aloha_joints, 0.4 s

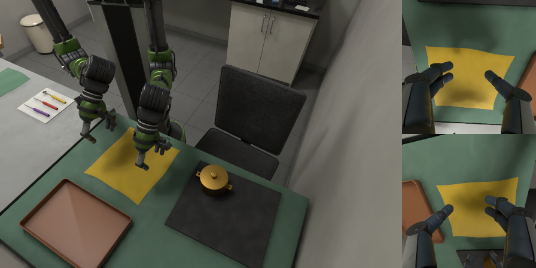R joints -50 13 106 -43 -100 -123, 445 83 124, 8 -4 -100, -92 38 -9, 58, tips 0 -38 145, 12 37 147, -12 37 147. L joints 14 2 117 21 -85 151, 506 287 98, -1 0 -100, 94 -34 0, 57, tips 0 38 145, 12 -37 146, -12 -37 146. Torso joints 620. Base. Camera 914 519 779, -62 -10 -78, -15 99 0
[0.247, 0.041, 2.040, 0.373, -1.484, 2.629, 0.46, 0.000, 0.038, 0.145, 0.012, -0.037, 0.146, -0.012, -0.037, 0.146, -0.877, 0.232, 1.854, -0.754, -1.739, -2.143, 0.46, 0.000, -0.038, 0.145, 0.012, 0.037, 0.147, -0.012, 0.037, 0.147, 0.620, 0.000, 0.000, 0.000]

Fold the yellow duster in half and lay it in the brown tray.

[0.235, -0.007, 1.929, 0.316, -1.314, 2.671, 0.46, 0.000, 0.038, 0.145, 0.012, -0.037, 0.146, -0.012, -0.037, 0.146, -0.867, 0.191, 1.694, -0.679, -1.664, -1.947, 0.46, 0.000, -0.038, 0.145, 0.012, 0.037, 0.147, -0.012, 0.037, 0.147, 0.620, 0.000, 0.000, 0.000]
